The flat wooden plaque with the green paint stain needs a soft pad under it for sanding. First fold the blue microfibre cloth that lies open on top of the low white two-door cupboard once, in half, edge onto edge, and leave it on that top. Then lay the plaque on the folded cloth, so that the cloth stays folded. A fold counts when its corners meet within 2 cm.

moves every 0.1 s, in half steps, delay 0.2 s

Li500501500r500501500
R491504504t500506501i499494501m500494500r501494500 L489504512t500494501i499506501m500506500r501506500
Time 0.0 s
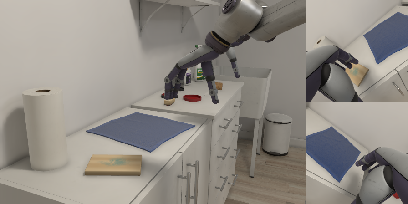C515 R567550530500600500413500549106t516488636i528615637m506616638r482616634 L530553449500600499587499452105t517512636i528385637m505384638r482384634

R475512513t500511501i499489501m500488500r501488500 L472512529t500489501i499511501m500512500r501512500
R457522522502502502500t500511501i499487500m500488500r501488500 L454520548500502500500t500488501i499513500m500512500r501512500
R448524524t500512500i499490500m500488500r501489500 L443524560t500488500i499511500m500512500r501512500
R442528527503502505500t500511500i499490500m500488500r501489500 L437528569500502500500t500489500i499510500m500512500r501512500
R437532530503502505500t500511500i499490500m500488500r501489500 L432530572t500489500i499510500m500511500r501511500
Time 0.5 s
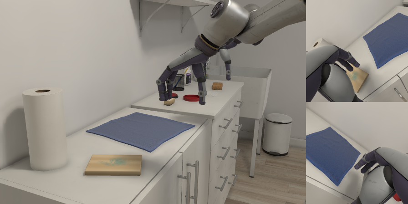C515 R561553534499600500413499549088t517499637i527602638m506604638r483604634 L523556456501600499587499451087t517500637i527398638m505396638r483396634

R438534532503504505500t500504500i500497500m500499500r501494500 L432530572502504502500t500495500i500504500m500501500r501506500
R436534532503504505500t501518499i499490499m500496499r500496500 L430534574t501482499i499511499m500504499r500503500
R436534532503502505500t500502500i500497500m500498500 L432534572t500498500i500502500m500503500
R436538532503502505500t500510499i499493499m500493499 L432536572500502500500t500490499i499507499m500507499
R436540532503504505500t499494500i500502500m500499500 L432538572500504502500t499507500i500497500m500501500
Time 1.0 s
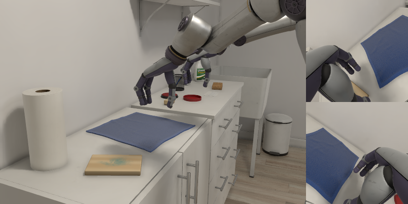C515 R544561542495600503414495551058t517517637i526590638m506593638r485592634 L505565476501600499586499449057t517483637i526412638m505407638r485408634

R436542532503504507500 L433540570502504502500
R436546534505504507500t500494500 L433544570502504502500
R436548534505504507500 L436546567502504500500
R436552532505504507500 L438550565502504500500
R436560534505506507500 L438558565502504502500
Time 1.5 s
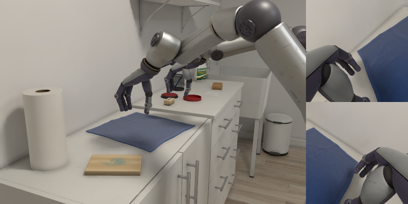C515 R528572550492599505416490554061t516513637i526590638m506591637r485591634 L489575493501600499584499446061t516487637i526410638m505409637r485408634

R441566531507506507500 L446564556500506502500
R448568526506506509500 L456566544500506502500
R456564524506506509500 L469564532502506502500
R470554518505504507500 L484554517
R484536509503502505500 L493534507502502500500
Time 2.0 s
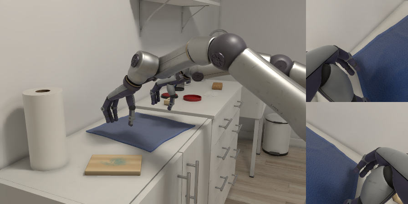C515 R512588558486598510420482557062t516512637i526590638m505591637r485591634 L474591509501600499581499442062t516488637i526410638m505409637r485408634

L497516504
hold
L500500500
hold
R500508500 L500508500
R500522500498500498500 L500522500500500502500
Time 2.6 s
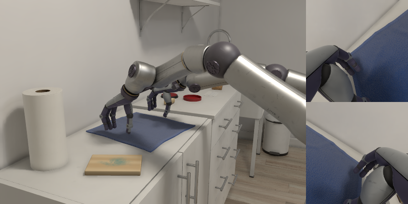C515 R508596561482598513422478558062t516512637i526590638m505591637r485591634 L472599511500600500580500440062t516488637i526410638m505409637r485408634

R500528502 L500530498
R500530500 L500532500502500502500
R502526500 L502528500
R500520500498500498500 L502522500
R500514500 L500518500t501500500
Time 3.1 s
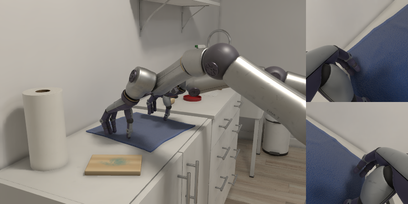C515 R508601561483598512421479558062t516512637i526590638m506591637r485591634 L472604511499600500580501440062t516488637i526410638m505409637r485408634

R498514500
hold
hold
R500512500t500497501 L500514498t502501501m500500501
R502510500498500498500 L503510496
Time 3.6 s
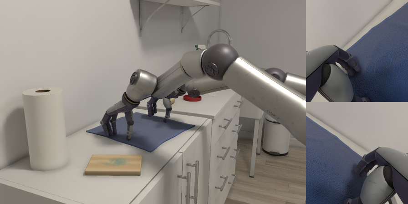C515 R508603561484598511421481558060t516514636i526590638m506591637r485591634 L472606511499600501580501440061t515487636i526410638m506409637r485408634

R508512500497502495500 L509510496t503502501
R515514497495500493500t500495500 L518510493m500501500
R519514498494500491500t499493500 L524510493t503504500
R521514496492500488500t499492500 L524510491500498500500t503505500
R522516494492500488500 L524510491
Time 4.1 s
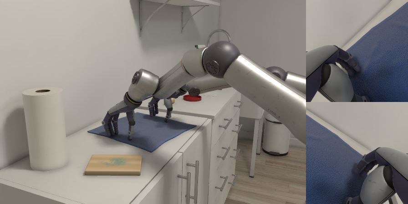C515 R510603560487599509421484559058t517516637i526590638m506591637r485591634 L474606510499600500580501440059t516485637i526409638m506409638r485408634

R522516494492500488500t499493500 L524510493t502505500
R518516493494500491500t499493500 L520512494t501505500
R511514494495500493500 L515512495
hold
R500512500
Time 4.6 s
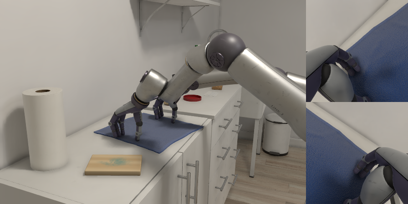C515 R516604559496600503420495560061t517513637i526590638m506591637r485591634 L480606509498600500581501441061t517487637i526409638m505409638r485408634

hold
Lt501505501m500501499
Rt500500501i500497500m500498500r500497500 L500512500500498500500t500499500i500503500m500504499r500503500
Rt500504500i500495500m500495500r500495500 Lt500496500i500505500m500505500r500505500
Rt500505500 Lt500496500
Rt500504500i500495500m500495500r500495500 Lt500496500i500505500m500504500r500505500
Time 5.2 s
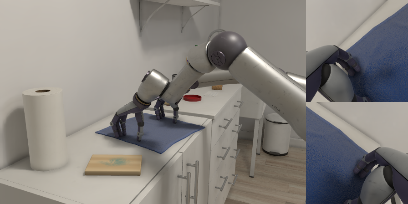C515 R517604558498600501420498560062t516511637i526590638m505591637r485591634 L482606508499600500581501441060t517487637i526410638m505410637r485409634

Rt500505500i500495500m500496500r500495500 Lt500496500i500505500m500505500r500505500
Ri500495500m500496500r500495500 L496512499t501495500i500505500r500505500
Ri500495500m500496500r500494500 Li500505500m500504500r500505500
Rt500505500i500495500m500496500r501494500 Lt501495500i500505500m500504500r500505500
Rt500506500i500495500m500496500r501494500 Li500505500m500504500r500505500
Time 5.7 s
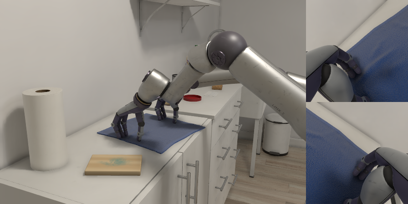C515 R517604558498600501420498560053t516513637i525582638m505583637r485583634 L482606508499600500581501441052t516485636i525417638m506417638r485417634

Ri500495500m500496500r501494500 Lt501499500i500505500m500504500r500505500
Rt500506500i500495500m500496501r501494500 Li500505500m500504500r500505500
Rt501506500i499495500m500496501r501494500 Li500505500m500504500r500505500
Rt501507500i499494500m500496500r501494500 Li500505500m500504501r500505500
Rt501507500i499494500m500495500r501494500 Li500505500m500504501r500505500
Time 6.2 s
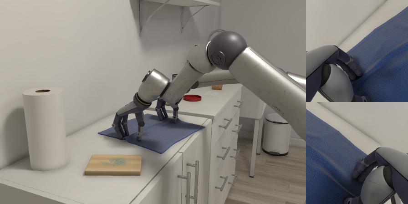C515 R517604558498600501420498560045t516515637i525576638m505577638r486573634 L482606508499600500581501441045t516485636i525424638m506423637r486425634

Rt500507500i499494500m500495500r501494500 Li499505500m500504501r500505500
Rt500507500i499494500m500495500r501494500 Li499505500m500505500r500505500
Rt500508500i499494500m500495500r501494500 Li499506500m500505500r500505500
Rt500508500i499494500m500495500r501494500 Li499506500m500505500r500505500
Rt501508499i499493499m500495500r501494500 Li499506499m500505500r500505500
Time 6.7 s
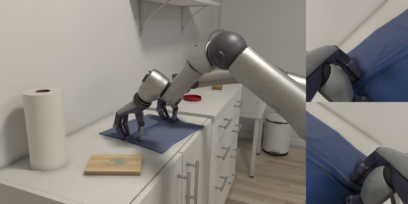C515 R517604558498600501420498560033t516520637i524568638m506571638r487565634 L482606508499600501581502441040t516486636i524430638m505428638r487432634

Rt501509499i499493499m500495500r501494500 Li499506499m500505500r500505500
Rt501508500i499494500m500495500r500494500 Li499506500m500505500r500505500
Rt500507500i500495500m500495500 Lm500504500r500505500
Rt500506500i499494499m500496500 Li500505500m500504500r500506500
Rt500508499m500495500 Li499506499m500504500r500506500
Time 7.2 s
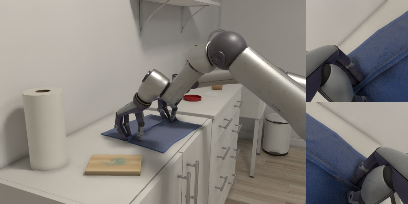C515 R517604558498600501420498560014t516530637i523558638m505562638r488554634 L482606508499600501581501442031t516486636i523439638m505438637r487440634

Rt500503499m500495500 Li499506499m500504500
Rm500495500 Lm500504500
Rt500505500i500499500m500497500 Lm500503501
Rt502520496i499491497m500497498 Lm500503501
Rt504534488i499482492m500493495 Lt501486500i500503499m500500499
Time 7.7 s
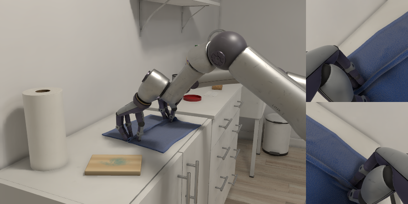C515 R517604558498600501420498560007t516531637i523555638m505555638r488552634 L482606508499600501581501442023t516485636i523446638m505444637r488448634

Rt505545479i498475487m500488493 Lt502470495i499512495m500504497
Lt504456488i498520490m500508495
Rt505542480 Lt504458485i498520489m500511495
Rt505542480 Lt504462486m500511496
Rm500487493 Lt504462485
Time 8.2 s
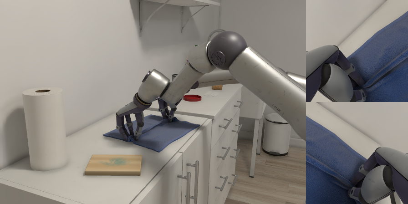C515 R517604558498600501420498560003t516536637i523555638m506555638r488552634 L482606508499600500581501442004t517471636i522451636m505449635r488448634

Rt505543480 Lt504462484
Lt504461484
R498510502i498474487 L496508501
R493498507503500505500 L489496504502500502500
R487480512508500510500 L482480511503502505500
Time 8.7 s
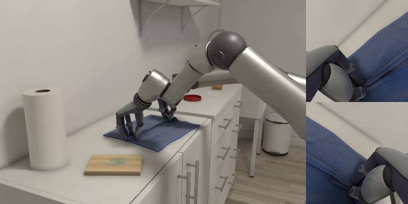C515 R517604558498600501420498560002t516536637i523555638m506555638r488552634 L482606508499600501581501442002t518469636i522450636m506451637r488448634

R480460516511500515500 L474458515506502509500m500510494
R473444521514500519500 L469440520508500512500t504461483
R466434526516500524500 L464430525508500512500i498522488
R463430529517500526500 L462428529508502512500
R461428531521500529500m500486492 L459428531508502512500
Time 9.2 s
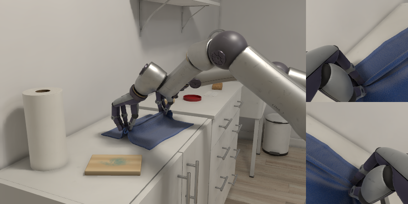C515 R512597562488599509421485560002t516536637i523555638m505556638r488552634 L477598512493600505580508441001t518467636i522449637m506450637r488448634

R461430531521500529500 L459430531508502510500
R463438531521500529500 L460434529506502509500
R466444528521500529500m500485492 L462440527506500509500
R471454523519502528500 L469452522505500507500
R478468516516504524500 L476464516503500505500
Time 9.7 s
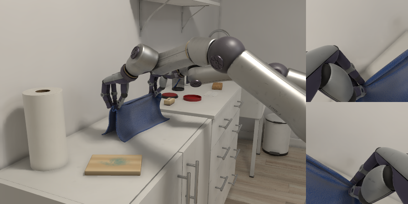C515 R501576571463588528429453553002t516537637i523556638m506556639r488552634 L465578521484598512578520441001t518467636i522448637m506450637r488448634

R485480513514506519500 L483474513
R490486508511504515500 L488482508502500502500
R495494503506502509500 L493492503
hold
hold
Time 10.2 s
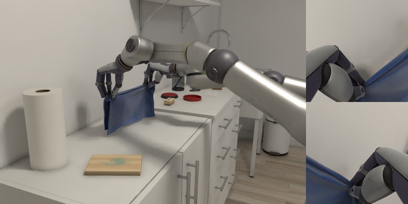C515 R495569575451578539440437549002t516538637i523556638m505557640r488552634 L460570525481597515577524441001t518467636i522448637m505450637r488448634

hold
hold
hold
hold
hold
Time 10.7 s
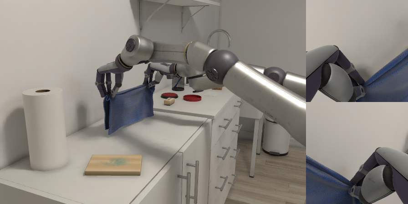C515 R495569575450577539441436549002t516538637i523556639m506557640r488552634 L460570525481597515577524441001t518467636i522448637m505450637r488448634

hold
hold
hold
hold
hold
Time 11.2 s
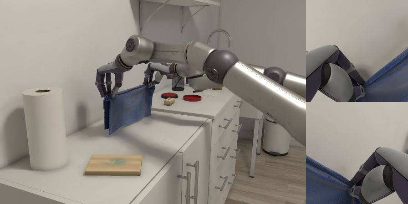C515 R495569575450577539441436549002t516538637i523556639m505557640r488552634 L460570525481597515577524441001t518467636i522448637m505450637r488448634

hold
hold
hold
hold
hold
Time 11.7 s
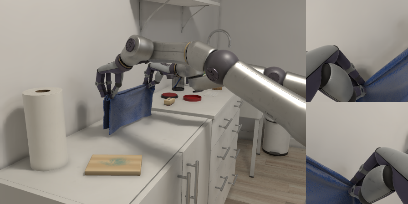C515 R495569575450577539441436549002t516538637i523556639m506557640r488552634 L460570525481597515577524441001t518467636i522448637m505450637r488448634

hold
hold
hold
hold
hold
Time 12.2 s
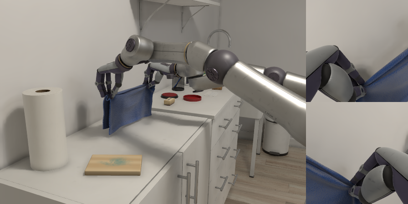C515 R495569575450577539441436549002t516538637i523556639m505557640r488552634 L460570525481597515577524441001t518467636i522448637m505450637r488448634

hold
hold
hold
hold
hold
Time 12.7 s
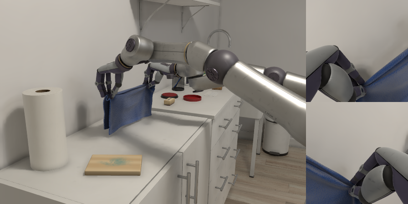C515 R495569575450577539441436549002t516538637i523556639m506557640r488552634 L460570525481597515577524441001t518467636i522448637m505450637r488448634

hold
hold
hold
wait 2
R515510489495500493500 L513510488498502498500
R531520478489500485500 L529522475495502493500
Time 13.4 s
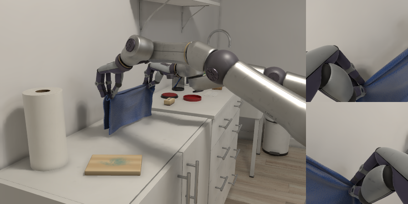C515 R495569575450577539441436549002t516538637i523556639m506557640r488552634 L460570525481597515577524441001t518467636i522448637m505450637r488448634

R550520465487500483500 L548524463495502493500
R560528455487498481500 L560530455494502491500
R567532450487498483500m500484491 L568536448496502491500
R565544452489500485500 L565548450494500491500
R562552453489500485500 L565552452493500493500
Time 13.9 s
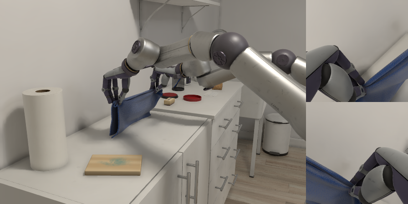C515 R505574567459585533434447553002t516538637i523556638m506557640r488552634 L469575517486598512577518439001t518467636i522448637m506450637r488448634

R560556457491498486500 L558558457491498492500
R557558459491498486500 L558562457491496494500
R555558460489498485500 L557560459492494498500
R548550465490498488500t505542479 L551552461498496502500
R540544471492498488500 L544546466503498505500
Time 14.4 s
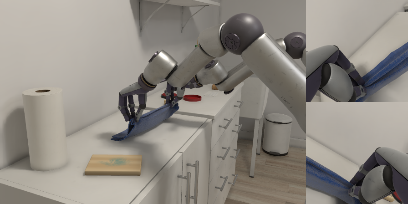C515 R521587555469592524428461557002t516537637i523556638m506556639r488552634 L486589505491600505579510440001t518467636i522448637m506450637r488448634

R536538475492500488500 L539540469507500507500
R533532476492500490500 L538534471509502508500
R529522477493500493500 L534526474507504506500
R517512487 L519516486504502501500
R507506495499500496500
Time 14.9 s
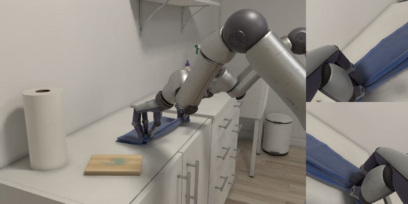C515 R533599546478596517424472559002t516537637i523555638m506556639r488552634 L497600496485599507579516441001t518467636i522448637m506450637r488448634

R502502500
hold
hold
R502500498t505542480i498475487m500486492r500501500 L503500496t503463484i498521489m500510494r500499500
R509502494t503528489i499487494m500496496r499508501 L510502492t502474490i499509495m500499497r499492501
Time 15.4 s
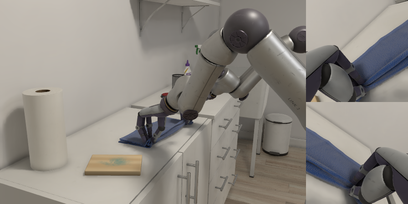C515 R535601544481597515423475559002t516537637i523555638m506556639r488552634 L500602494485598509579518441001t518467636i522448637m505450637r488448634

R522504484t501504497i501510501m500511498r498519501 L520504484498498500500t500495498i501486502m500485500r498478502
R533506476t500488499i502521500m500526501r498523501 L531506476496496499500t499509501i502476501m500474501r498477501
R543504468t500483500i502521500m500522500r498522500 L541504468496496499500t498514501i502477500m500479500r499486499
R546500464i502518498m500514499r499511498 L546500464496498499500t498515502i502483499m500484500r499492498
R544486464t500493501i501507499m500503499 L546488464498502498500t500506501i501493500m500494500r499495499
